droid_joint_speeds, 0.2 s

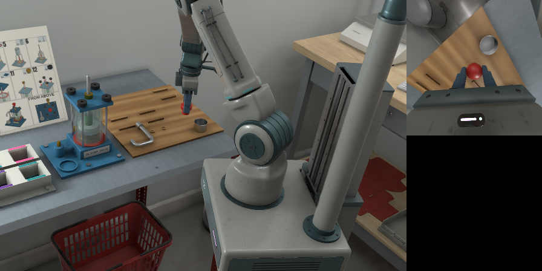R joints 42 38 -42 115 39 42 77, 184 -441 922, 0 0 -100, 7 100 0, 36. Torso joints 555. Base. Camera 406 967 1750, -17 -82 -55, -99 13 12

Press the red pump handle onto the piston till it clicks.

[-0.68, -0.34, -0.32, 0.01, -0.33, 0.31, 0.65, 0.76, 0.000, 0.000, 0.000, 0.00]
